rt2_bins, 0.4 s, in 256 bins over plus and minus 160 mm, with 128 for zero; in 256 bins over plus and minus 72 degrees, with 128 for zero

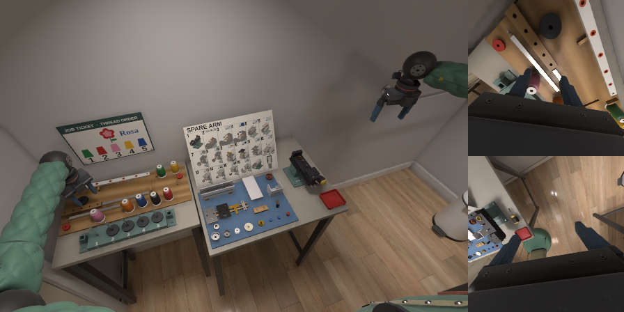R 756 -340 1189, 0 0 -100, 0 -100 0, 110. L 699 894 949, 0 -1 -100, 78 -62 1, 56. Base. Camera 125 361 1722, 68 -9 -73, -13 -99 0

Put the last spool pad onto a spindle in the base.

0 128 127 128 128 128 128 0 159 174 98 128 128 125 124 128 128 128
